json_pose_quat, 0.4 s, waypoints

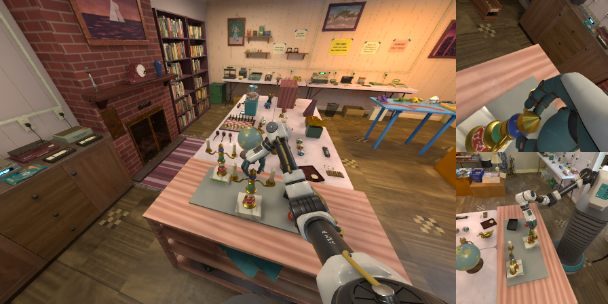R 518 -347 1062, 0 0 -100, 26 97 1, 37, tips 15 21 124, 24 74 125, 6 72 125, -9 40 61, -22 40 56. Base. Camera 74 -39 1556, 75 -31 -58, -38 -93 0
{"arm": {"position": [0.518, -0.347, 1.062], "rotation": [0.001, 0.129, 0.992, 0.003], "gripper": 0.037, "thumb": [0.015, 0.021, 0.124], "index": [0.024, 0.074, 0.125], "middle": [0.006, 0.072, 0.125], "ring": [-0.009, 0.040, 0.061], "little": [-0.022, 0.040, 0.056]}, "base": [0.000, 0.000, 0.000]}

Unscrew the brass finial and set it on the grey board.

{"arm": {"position": [0.519, -0.346, 1.061], "rotation": [0.000, 0.129, 0.992, 0.002], "gripper": 0.035, "thumb": [0.014, 0.022, 0.124], "index": [0.023, 0.072, 0.126], "middle": [0.007, 0.072, 0.125], "ring": [-0.009, 0.040, 0.064], "little": [-0.022, 0.040, 0.058]}}
